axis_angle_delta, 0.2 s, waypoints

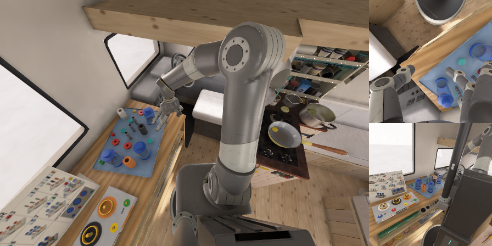R 488 216 232, 0 0 -100, -54 84 0, 75, tips 0 -51 176, 30 123 159, 0 48 178, -30 123 159. Base. Camera 10 154 898, 55 -2 -84, -5 -100 0

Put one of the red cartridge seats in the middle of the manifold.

position: 0.0 0.0 0.0; rotation: -0.01 0.01 1.00 0.5; gripper: 7.6; thumb: 0.0 0.0 0.0; index: 0.0 0.2 -0.2; middle: 0.0 0.0 0.0; ring: 0.0 0.2 -0.2
base: 1.7 0.1 6.8
